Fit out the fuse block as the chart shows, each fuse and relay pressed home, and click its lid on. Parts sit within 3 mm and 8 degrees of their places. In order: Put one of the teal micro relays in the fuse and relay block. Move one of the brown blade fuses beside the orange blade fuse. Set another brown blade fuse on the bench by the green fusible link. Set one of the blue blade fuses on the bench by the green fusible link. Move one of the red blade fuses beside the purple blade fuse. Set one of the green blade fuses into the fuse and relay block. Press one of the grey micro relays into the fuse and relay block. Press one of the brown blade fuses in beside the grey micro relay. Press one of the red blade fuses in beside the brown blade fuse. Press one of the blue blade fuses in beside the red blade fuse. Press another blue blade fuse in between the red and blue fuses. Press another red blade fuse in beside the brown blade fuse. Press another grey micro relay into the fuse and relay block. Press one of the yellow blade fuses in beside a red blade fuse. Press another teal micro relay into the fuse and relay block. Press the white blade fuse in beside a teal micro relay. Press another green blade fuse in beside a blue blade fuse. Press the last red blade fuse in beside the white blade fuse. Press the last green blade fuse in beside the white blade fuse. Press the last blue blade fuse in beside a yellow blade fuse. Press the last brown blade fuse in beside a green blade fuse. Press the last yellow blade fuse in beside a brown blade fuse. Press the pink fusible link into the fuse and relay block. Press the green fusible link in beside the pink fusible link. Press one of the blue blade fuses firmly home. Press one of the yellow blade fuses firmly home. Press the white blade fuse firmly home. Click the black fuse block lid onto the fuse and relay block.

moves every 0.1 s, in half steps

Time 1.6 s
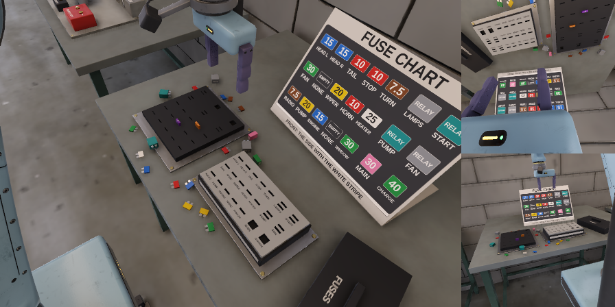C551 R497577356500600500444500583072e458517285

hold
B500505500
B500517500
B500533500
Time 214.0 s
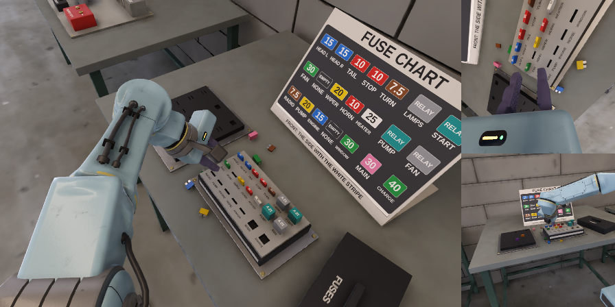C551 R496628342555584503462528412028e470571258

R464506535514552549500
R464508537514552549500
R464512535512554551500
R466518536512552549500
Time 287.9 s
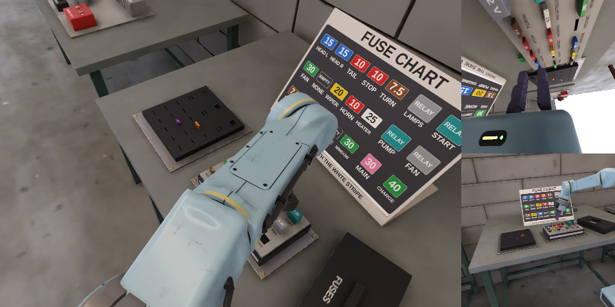C551 R518627340480592534412498452017e485571257

R508516567463504480500
R510522563468504482500
R507534556472504483500
R506548548476502487500
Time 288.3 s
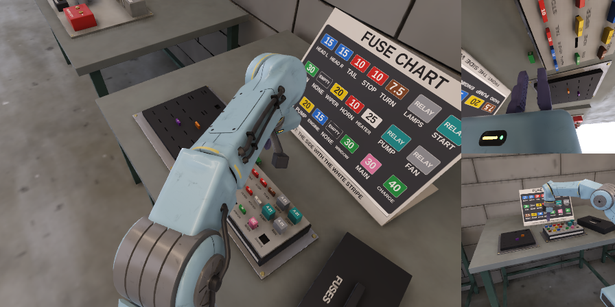C551 R520631355495600509410500456017e487588279

R506542530487502492500
R503528512
R500510500
hold
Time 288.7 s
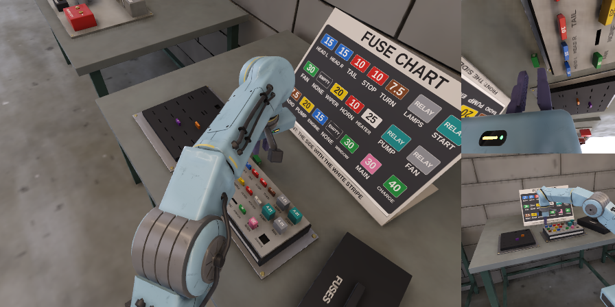C551 R520638360501600500410501457017e487595285

hold
hold
hold
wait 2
R500514500
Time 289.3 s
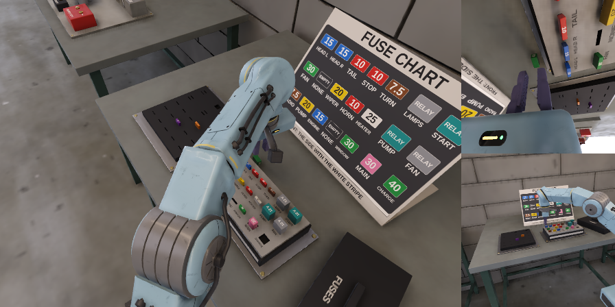C551 R520639360501600501410501457017e487595285

R500530500
R500536502
R500532500
R500528500
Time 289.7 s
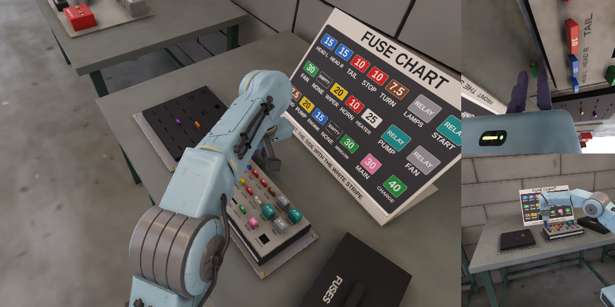C551 R520646360500600500410500457017e487595285

R500520500
R500516500
R500510500502500500483
hold
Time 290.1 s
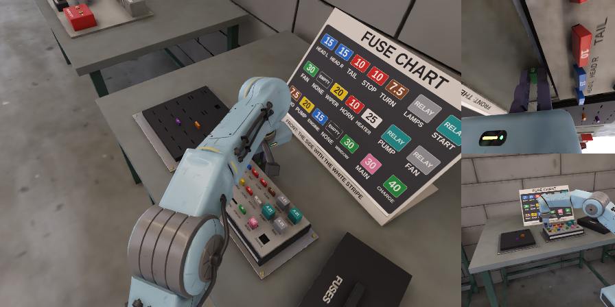C551 R520649360500600501410501457013e486595285

R500500502500500500494
R502500502
hold
hold
hold
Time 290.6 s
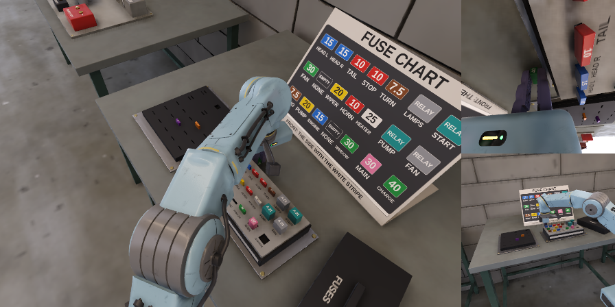C551 R521649360500600501410501457011e486595285

R505480495500494500500
R517464490500486500500
R553466469500462500500
R587484451498438500500
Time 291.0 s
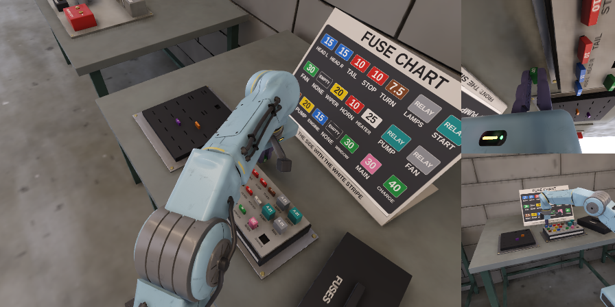C551 R526644357501600501417501444011e490593283

R592500444498436500500
R571516457500450500500e538492479
R541522477500472500500
R515520492
